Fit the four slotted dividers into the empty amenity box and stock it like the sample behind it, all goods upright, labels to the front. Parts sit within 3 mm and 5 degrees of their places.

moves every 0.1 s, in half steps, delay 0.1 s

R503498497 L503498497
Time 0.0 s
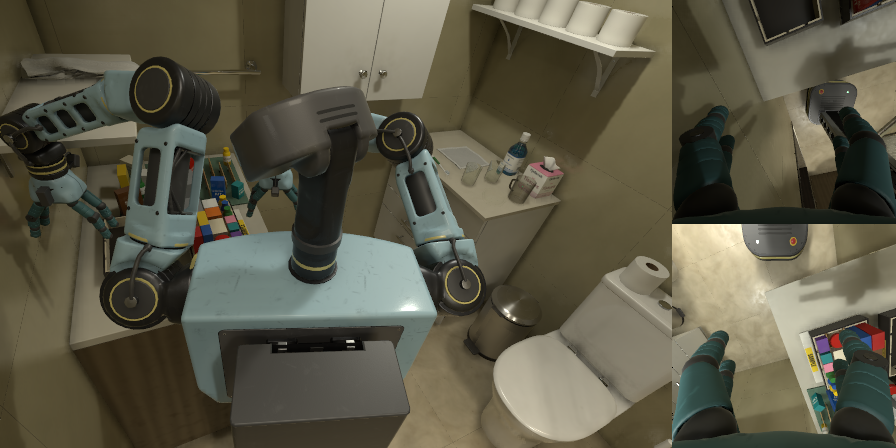C540 R480649438500600500401500488112t519434631i519566631m481566631r481434631e545574402 L382637391500600500599500511111t519566631i519434631m481434631r481566631e452555374

B501498502
B502493509
B504485518
R506500500 B506477528
B508470536
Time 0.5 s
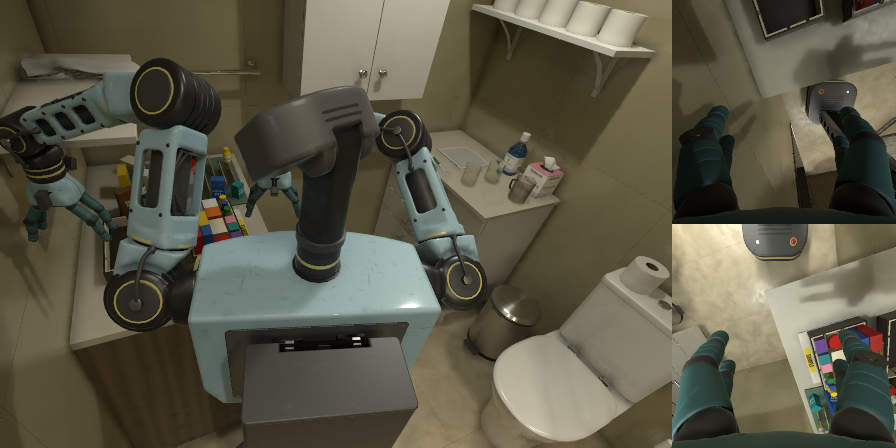C540 R479649439500600500401500485112t519434631i519566631m481566631r481434631e546574404 L383637387500600500599500515111t519566631i519434631m481434631r481566631e454555374

B511463544
B513456552
B515451560
B517446566
B519441572
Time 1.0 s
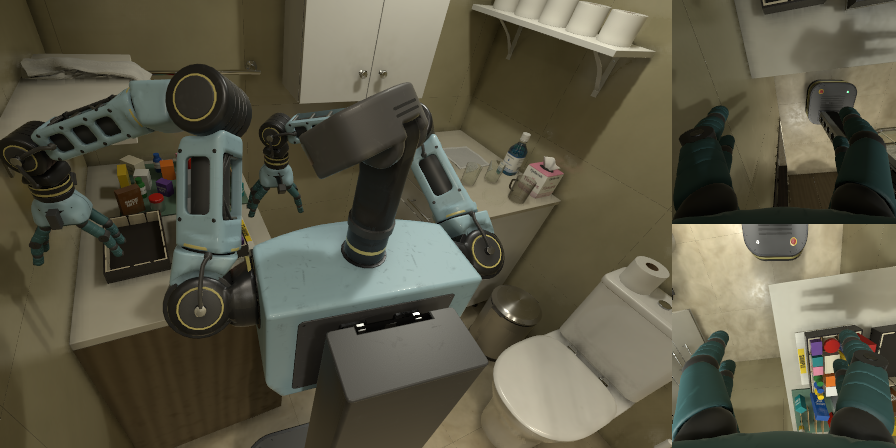C540 R479649442500600500406500465112t519434631i519566631m481566631r481434631e551574423 L396637372500600500594500535111t519566631i519434631m481434631r481566631e468555373

B520437577
B521434580
B522432583
B523431585
B524430586
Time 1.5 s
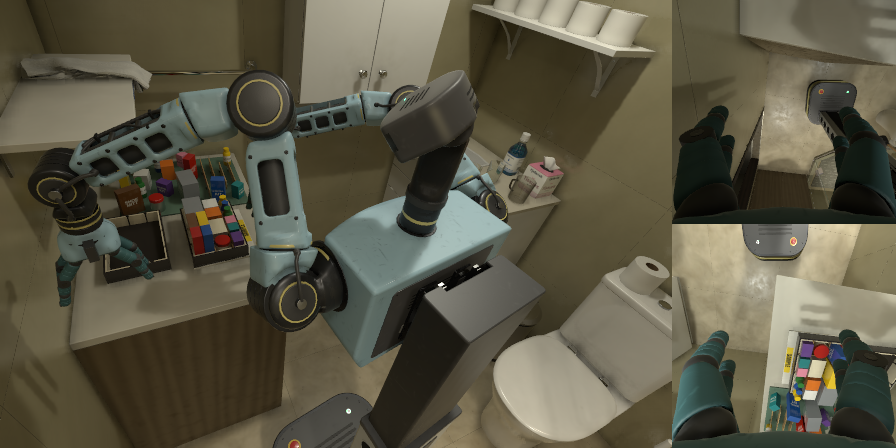C540 R478649446500600500420500439112t519434631i519566631m481566631r481434631e552574448 L419637355500600500580500561111t519566631i519434631m481434631r481566631e487555377

B524430585
B523431584
B522433582
B521436579
B520439575
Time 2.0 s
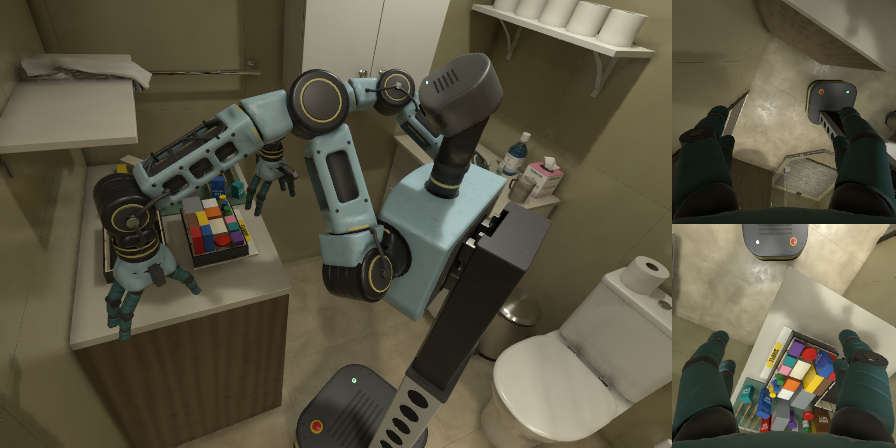C540 R475649450500600500440500420112t519434631i519566631m481566631r481434631e547574469 L443637346500600500560500580111t519566631i519434631m481434631r481566631e501555384

B518443570
B516448564
B514453557
B512459549
B510466541
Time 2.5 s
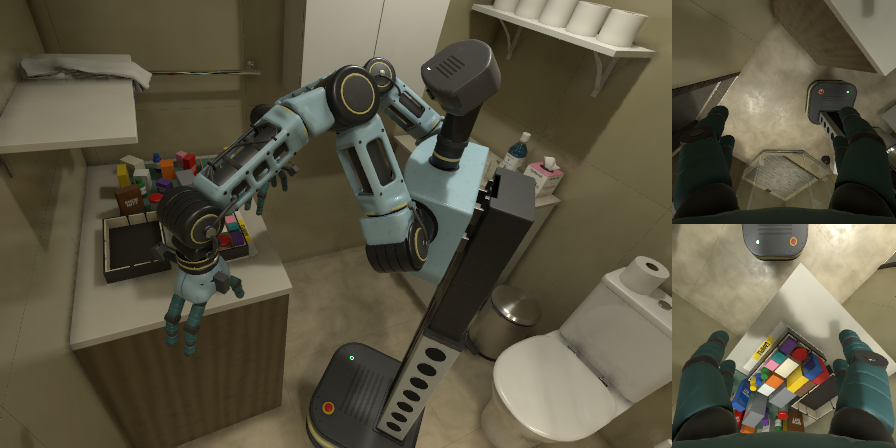C540 R472650452500600500462500408112t519434631i519566631m481566631r481434631e535574491 L466637344500600500538500592111t519566631i519434631m481434631r481566631e514555397

B508473533
B506480524
B503488515
hold
B500498504
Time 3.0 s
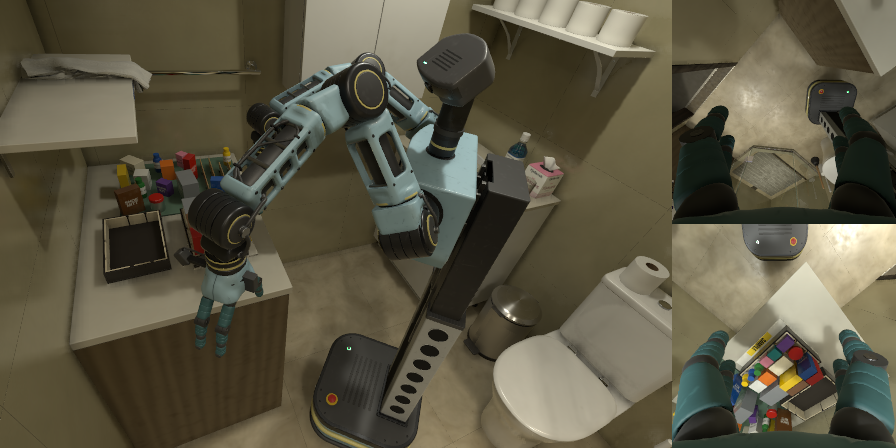C540 R471650453500600500469500405112t519434631i519566631m481566631r481434631e531574496 L473637344500600500531500595111t519566631i519434631m481434631r481566631e517555400

R503498497 B500496508
B499493515
B499491521
B499488527
B499485533
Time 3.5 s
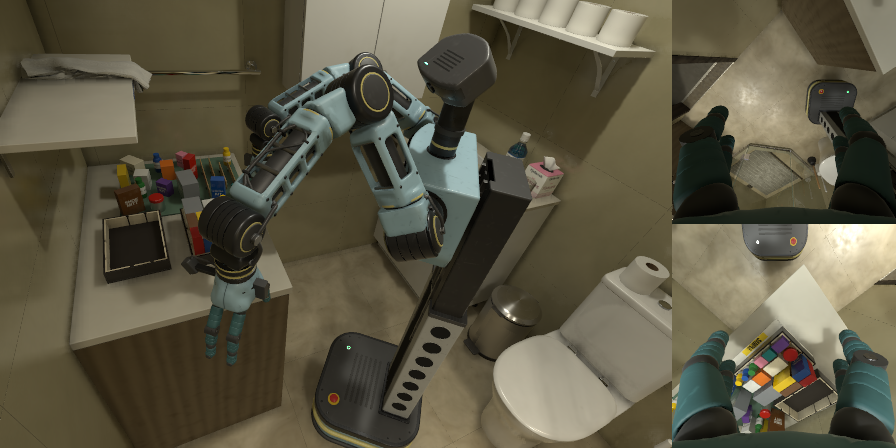C540 R471649449500600500474500403112t519434631i519566631m481566631r481434631e528574496 L480637341500600500526500597111t519566631i519434631m481434631r481566631e521555400

B499482539
B499480545
B499478550
B499476555
B499474559
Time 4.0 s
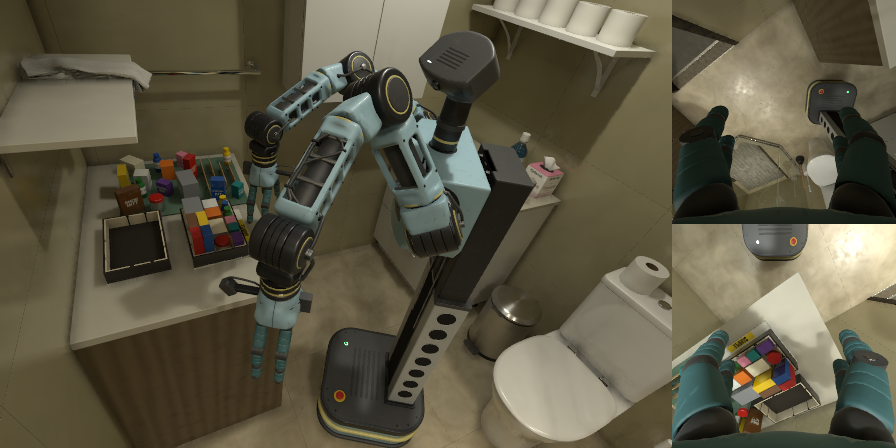C540 R473649439500600500491500400112t519434631i519566631m481566631r481434631e521574496 L500637334500600500509500600111t519566631i519434631m481434631r481566631e530555399

B499472564
B499470568
B500468572
B500466575
B499465579
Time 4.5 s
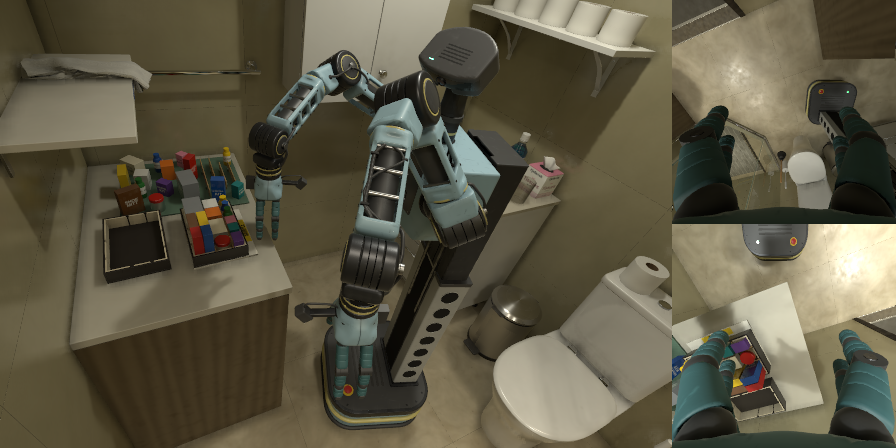C540 R477649427500600500513500401112t519434631i519566631m481566631r481434631e513574493 L527637330500600500487500599111t519566631i519434631m481434631r481566631e541555401

B499464582
B500463584
B500462585
B499461587
B499461589
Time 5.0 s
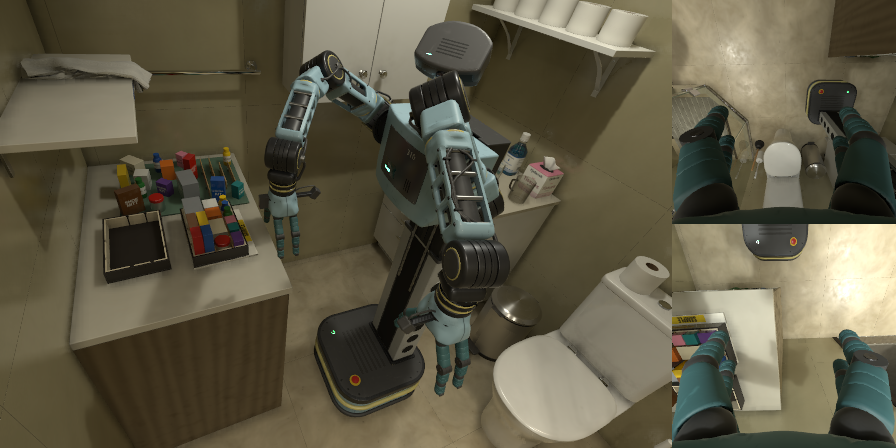C540 R488649413500600500542500409112t519434631i519566631m481566631r481434631e503574487 L564637336500600500458500591111t519566631i519434631m481434631r481566631e556555406

B500460590
B500460589
B500460589
B500461589
B500461588
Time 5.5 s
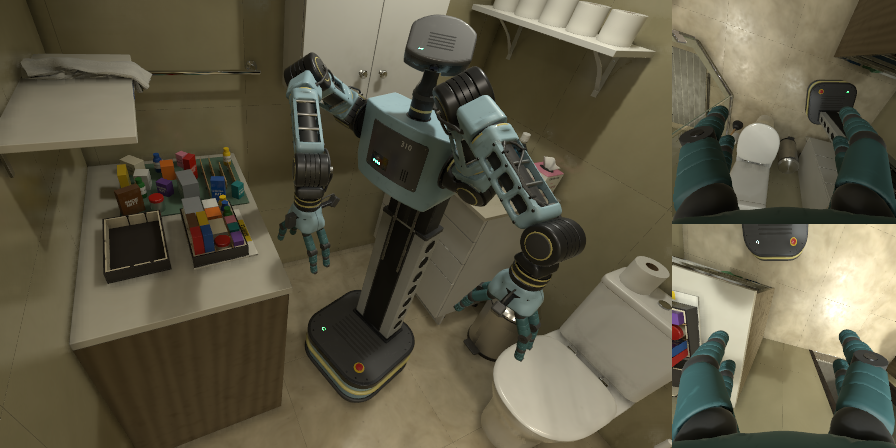C540 R504649402500600500571500430112t519434631i519566631m481566631r481434631e492574475 L603637355500600500429500570111t519566631i519434631m481434631r481566631e572555420

B499462586
B499463585
B500464583
B500464580
B499466577
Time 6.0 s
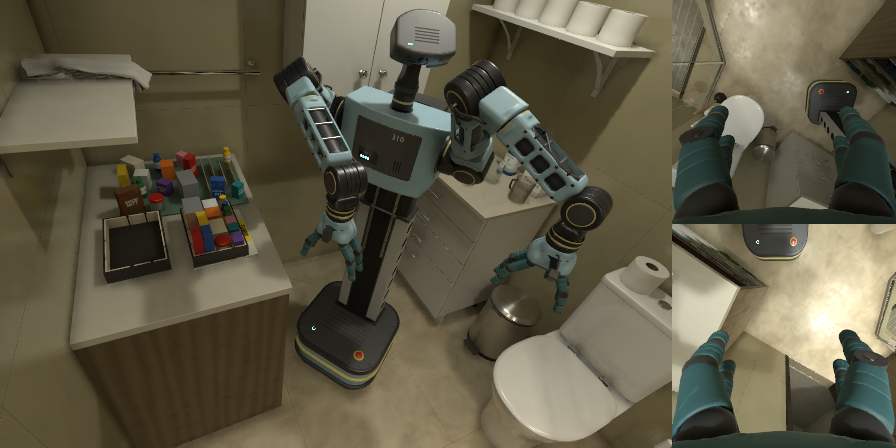C540 R522649397500600500589500454112t519434631i519566631m481566631r481434631e488574462 L630637382500600500411500546111t519566631i519434631m481434631r481566631e580555435

B499468573
B499469570
B499471566
B499473561
B499475556
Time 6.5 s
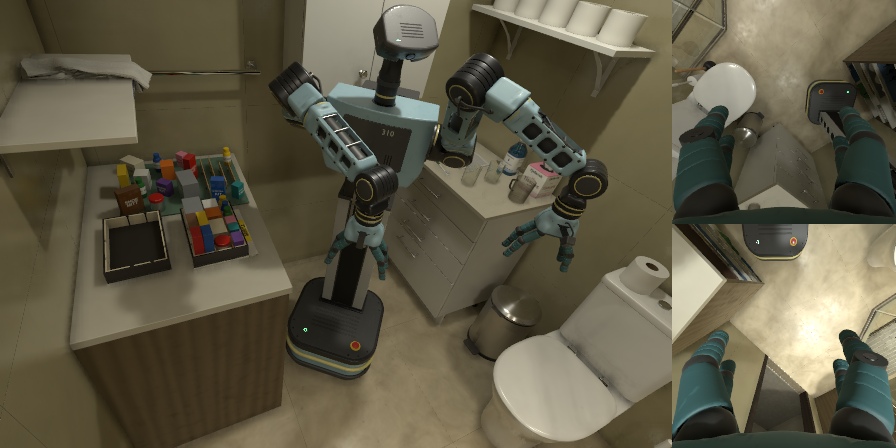C540 R536649397500600500597500478112t519434631i519566631m481566631r481434631e487574452 L644637409500600500403500522111t519566631i519434631m481434631r481566631e584555448

B499477552
B499479547
B499482541
B499484535
B499487529
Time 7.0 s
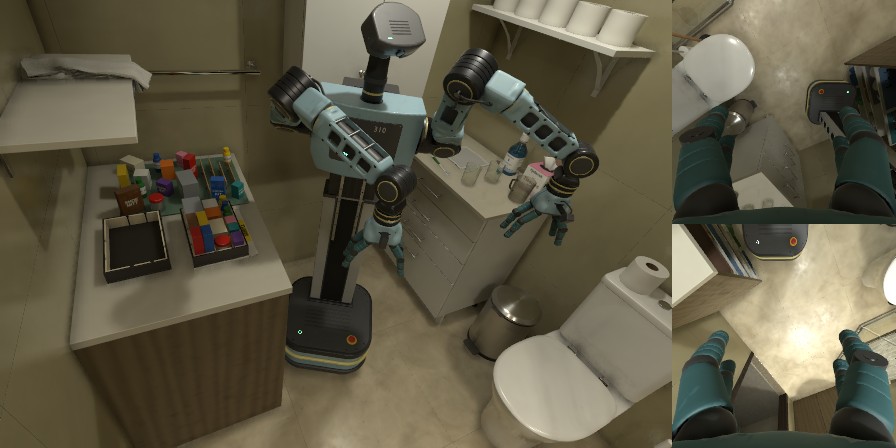C540 R545649399500600500600500494112t519434631i519566631m481566631r481434631e488574446 L650637429500600500400500506111t519566631i519434631m481434631r481566631e584555457

B500489524
B500492518
B500495512
hold
hold
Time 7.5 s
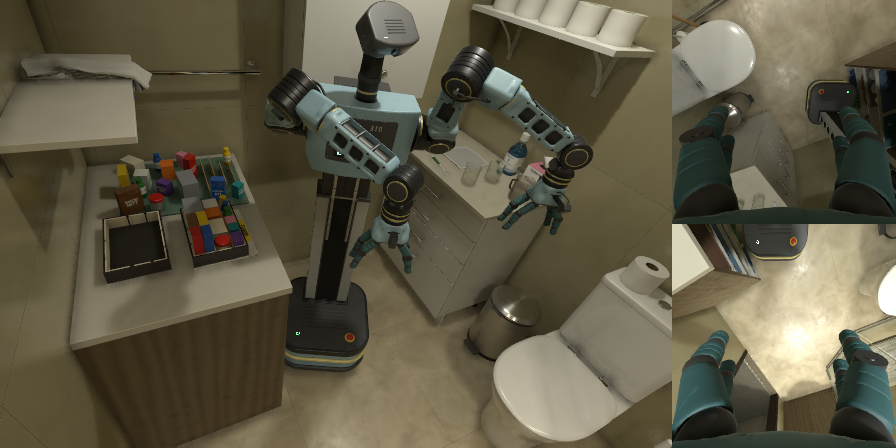C540 R548649399500600500600500500112t519434631i519566631m481566631r481434631e489574443 L651637436500600500400500500111t519566631i519434631m481434631r481566631e584555460

hold
R498496503 L498496503
R496488502e501492498 L496488502e501492498
R496476502e501478498 L496474502e501478498
R498460503e501464498 L496458502e502462497
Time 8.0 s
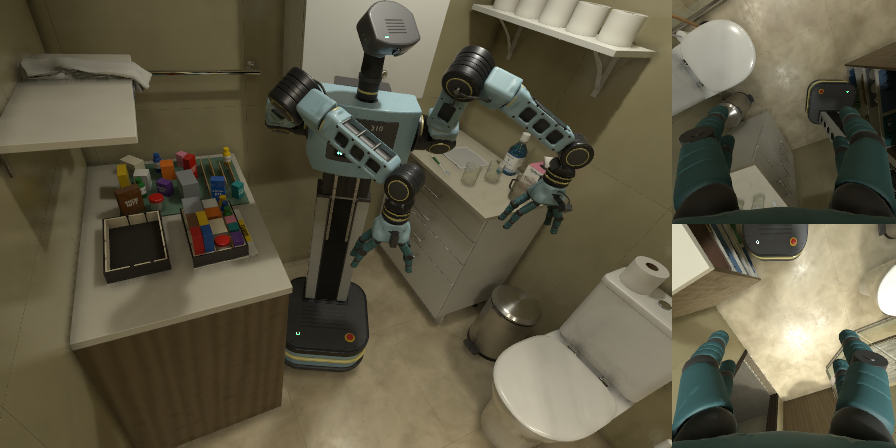C540 R548648399500600500600500500112t519434631i519566631m481566631r481434631e488572443 L651635435500600500400500500111t519566631i519434631m481434631r481566631e584553460

R498446503e501454498 L498444503e499452497
R498436503e500448500 L498436503e498448499
R498438503e502448501 L498438503e498448499
R498442503e503450499 L498442503e501450498
R498448503e503452499 L499446502e502450497
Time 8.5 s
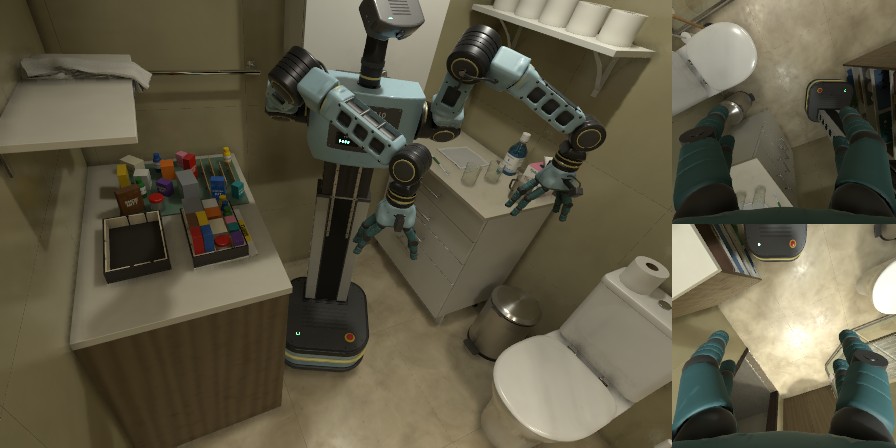C540 R549635400500600500600500500112t519434631i519566631m481566631r481434631e488561443 L651623436500600500400500500111t519566631i519434631m481434631r481566631e583542460

R499448502e501452498 L499448502e502450497
R499448502e502452497 L497448501e502450497
R498446503e501452498 L496446502e501448498
R496448502e501452498 L496448502e501450498
R496450502e501452498 L498450503e501450498
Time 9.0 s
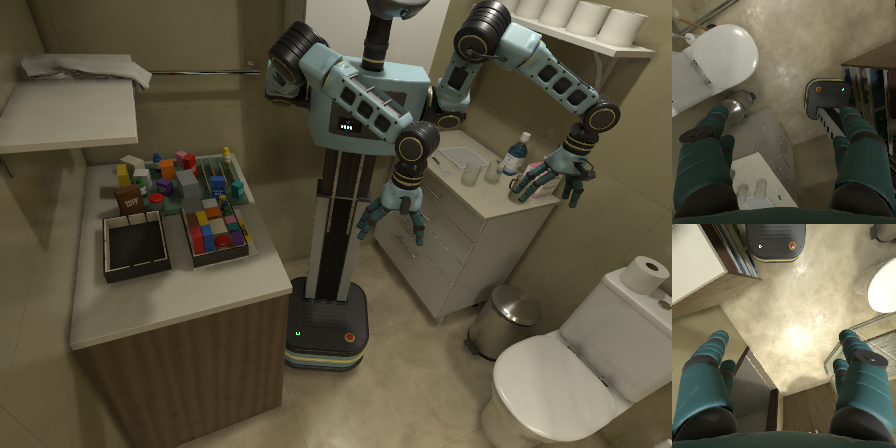C540 R549624400500600500600500500112t519434631i519566631m481566631r481434631e488550443 L651611435500600500400500500111t519566631i519434631m481434631r481566631e583531461

R496450502e501452498 L498448503e502452497
R498450503e501452498 L498450503e502450497
R498456503e502454497 L498456503e503450495
R498470503e502464497 L498470503e503460495
hold
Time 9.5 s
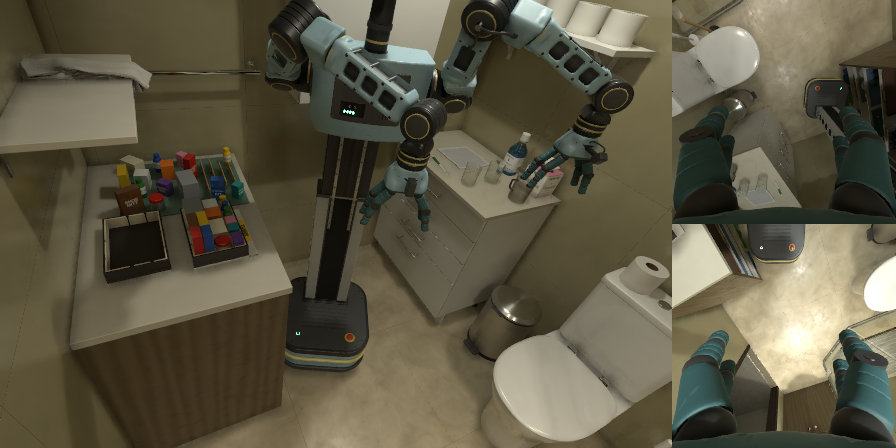C540 R549614400500600500600500500112t519434631i519566631m481566631r481434631e489539443 L651602436500600500400500500111t519566631i519434631m481434631r481566631e584520460

hold
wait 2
R496496502
hold
R499498504501500498500
R508502510504498491500
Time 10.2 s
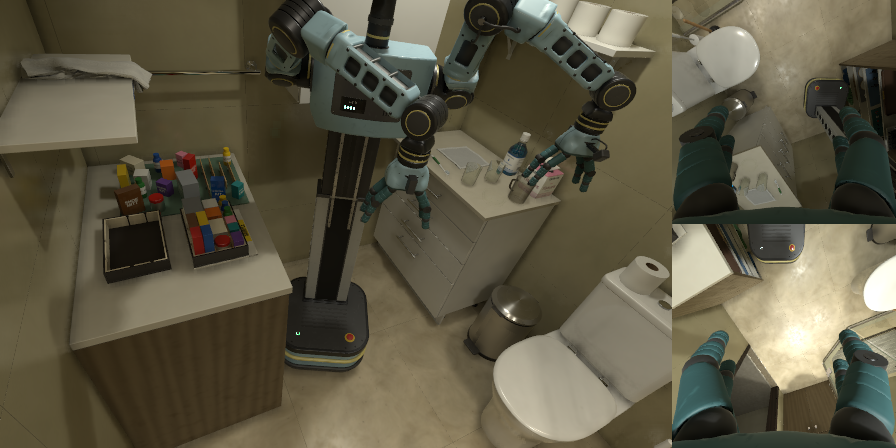C540 R549614399500600500600500500112t519434631i519566631m481566631r481434631e489538443 L651601436500600500400500500111t519566631i519434631m481434631r481566631e584519460

R527508521513496473500
R553510533524494449500
R574500540535496422500
R582474533537502397500e397594453
R569440505536516377500e372622458
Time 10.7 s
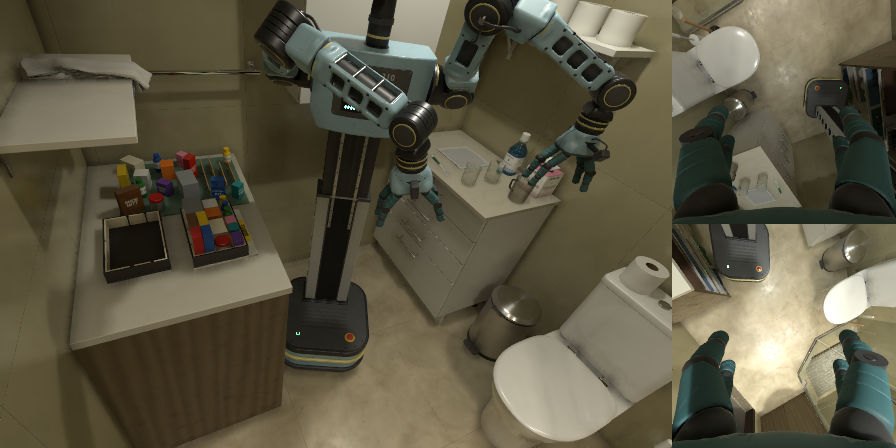C540 R559615405531594516595469500112t519434631i519566631m481566631r481434631e482543439 L651601436500600500400500500111t519566631i519434631m481434631r481566631e584519460

R534406460531534367500e351644478
R475386404522558366500e344658504
R399390353515580377500
R317416320508600395500
R248454315503612420500
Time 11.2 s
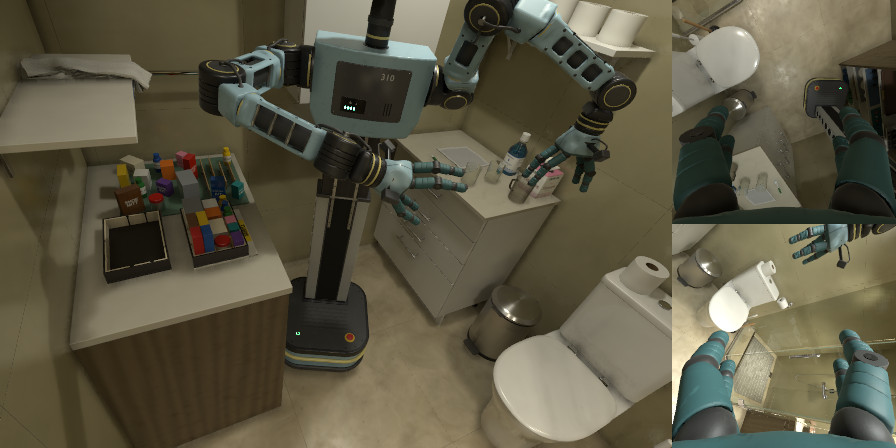C540 R556592385598520494517408465112t519434631i519566631m481566631r481434631e444577439 L651601435500600500400500500111t519566631i519434631m481434631r481566631e584519460

R205492334501616445500
R192518371501610469500
R212532413502598487500
R255532449504580498500
R315526475502560504500
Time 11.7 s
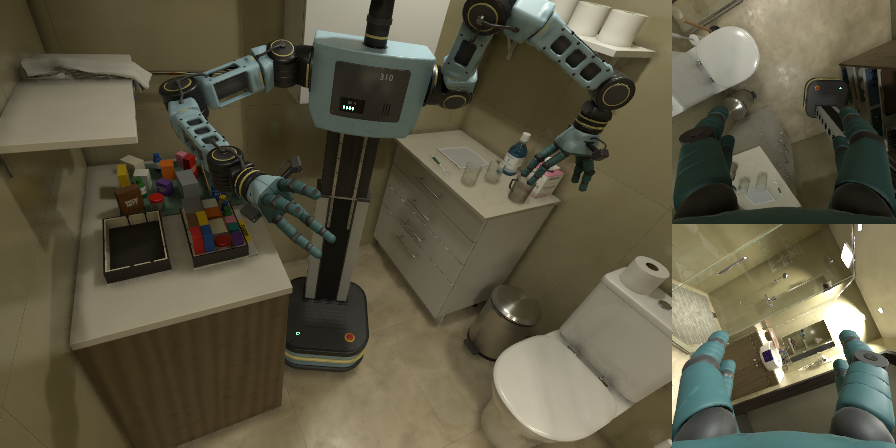C540 R494594356569498428468409472112t519434631i519566631m481566631r481434631e420592464 L651601436500600500400500500111t519566631i519434631m481434631r481566631e584519460

R380516489501538506500
R439508498501520503500
R478502500502510501500
hold
hold
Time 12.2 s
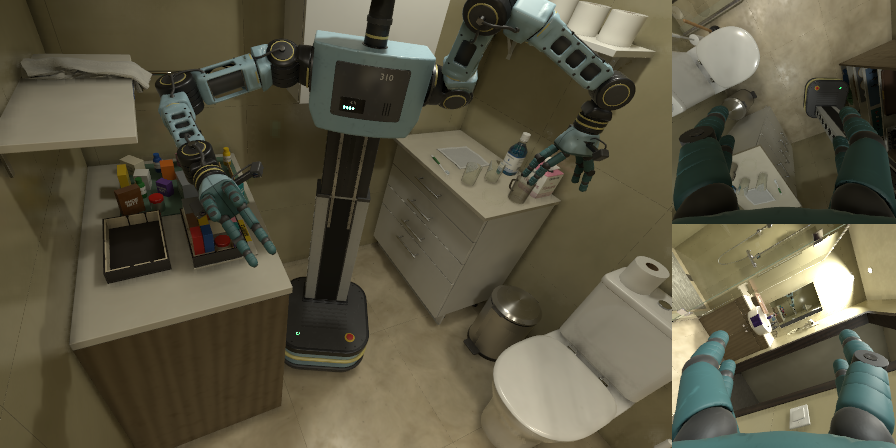C540 R478596354555501417466409477112t519434631i519566631m481566631r481434631e416592470 L651601435500600500400500500111t519566631i519434631m481434631r481566631e584519460

hold
hold
L501498503
R502498504
R504498505
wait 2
